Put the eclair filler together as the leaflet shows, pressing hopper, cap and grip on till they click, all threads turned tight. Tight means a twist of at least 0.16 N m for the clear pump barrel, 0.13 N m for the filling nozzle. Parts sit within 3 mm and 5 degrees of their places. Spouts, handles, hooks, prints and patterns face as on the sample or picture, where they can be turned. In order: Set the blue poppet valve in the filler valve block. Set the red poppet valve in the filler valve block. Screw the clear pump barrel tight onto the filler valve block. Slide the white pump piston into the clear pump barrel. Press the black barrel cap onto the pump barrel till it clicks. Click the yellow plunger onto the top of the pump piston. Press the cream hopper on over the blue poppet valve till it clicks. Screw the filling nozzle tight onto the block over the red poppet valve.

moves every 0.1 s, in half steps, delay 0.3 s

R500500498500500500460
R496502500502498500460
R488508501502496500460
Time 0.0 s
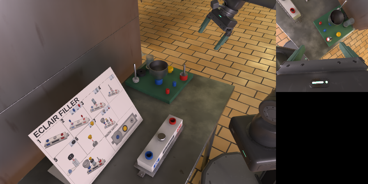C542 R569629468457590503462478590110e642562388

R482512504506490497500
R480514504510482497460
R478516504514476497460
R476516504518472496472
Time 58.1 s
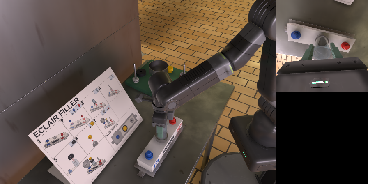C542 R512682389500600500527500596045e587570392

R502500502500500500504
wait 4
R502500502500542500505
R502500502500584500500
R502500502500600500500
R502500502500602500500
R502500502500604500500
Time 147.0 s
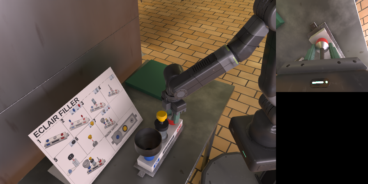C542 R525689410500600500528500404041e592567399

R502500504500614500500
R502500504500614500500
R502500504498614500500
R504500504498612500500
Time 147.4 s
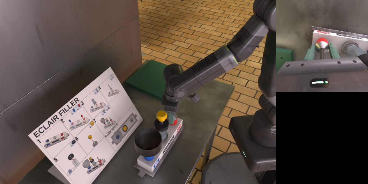C542 R525689410500600500447500415041e592567399

R504500504500612500500
R504500504500614500500
R504500504500614500500
R504500502502608500500
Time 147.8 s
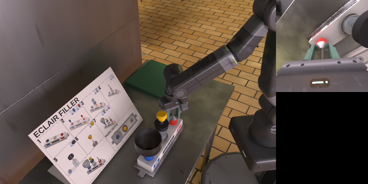C542 R526689411500600499402500481041e592567399

R504500502502584500500
R504500502500554500500
R504500502500528500500
hold
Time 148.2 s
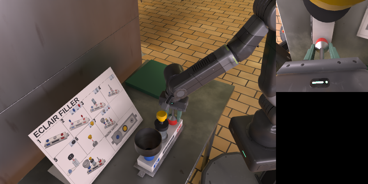C542 R526689410500600500418500557041e592567399

hold
R504500504500500500513
hold
hold
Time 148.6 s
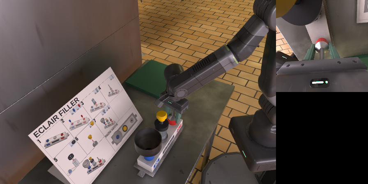C542 R526689410500600499429500570041e593567399

hold
hold
hold
hold
hold
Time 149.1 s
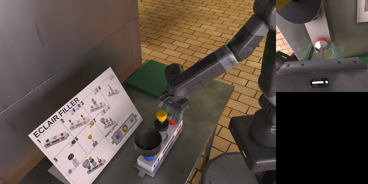C542 R526689411500600499429500570054e593567399

R500498500500484500500
R500498500500462500500
R500500500500430500500
R500500500500404500500
R500498500500392500500
R502498500500388500500
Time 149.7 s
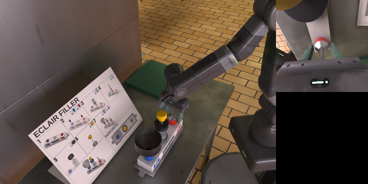C542 R526689411500600499417500555054e592567399

R502498500500388502500
R500500500500388502500
R500500500500388500500
R500500498500388500500
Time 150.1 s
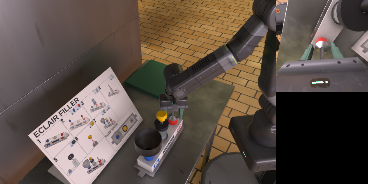C542 R526689411500600500405500469054e592567399

R500498498500388500500
R502498500500388500500
R502498500500388500500
R502500498500388500500
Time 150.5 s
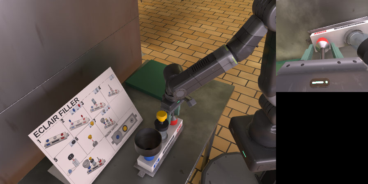C542 R525689411500600500450500414054e592567399

R500500498500388502500
R502500498500388502500
R502498500502388500500
R502498500502388500500
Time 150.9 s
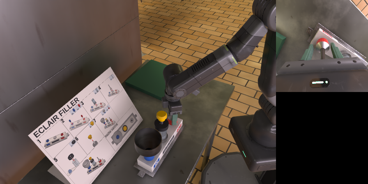C542 R525689410501600500530500405054e592567399

R502498500500388500500
R504498500500388500500
R504500500500388500500
R504500500500388500500
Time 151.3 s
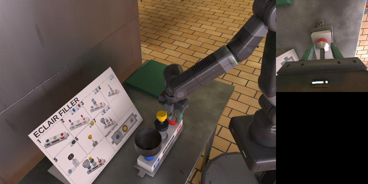C542 R525689410500600500591500457054e592567399

R502500500500388500500
R502498500500392500500
R502498500500416500500
R502498502500446500500
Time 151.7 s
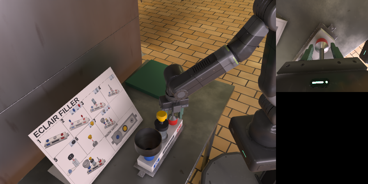C542 R526689410500600500592500538054e592567399

R502500502500474500500
R502500500
hold
hold
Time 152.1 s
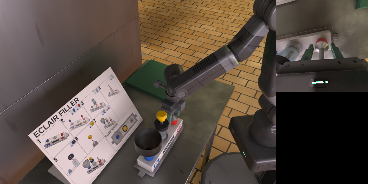C542 R526689410500600500560500580054e592567399

R502498500500500500482
hold
hold
hold
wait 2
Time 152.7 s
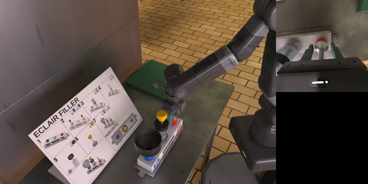C542 R526689410500600500559500581041e592567399

R502500502500502500493
R502500502500502500504
R502500502500500500500
hold
hold
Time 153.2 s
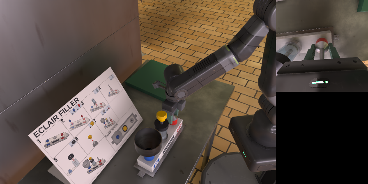C542 R526689410500600500559500581041e592567399

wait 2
R502500502500516500500
R502500502500538500500
R502500502500570500500
R502500502500596500500
R500500502500610500500
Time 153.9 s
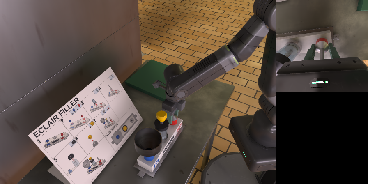C542 R526689410500600500565500576041e592567399

R500500502500614500500
R500500502500614500500
R500500502500614500500
R500500502500614500500
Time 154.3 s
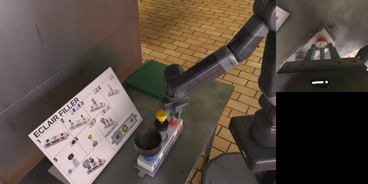C542 R526689410500600500599500516041e592567399

R500500504500612500500
R500500504500612500500
R500500504500614500500
R502500504500614500500
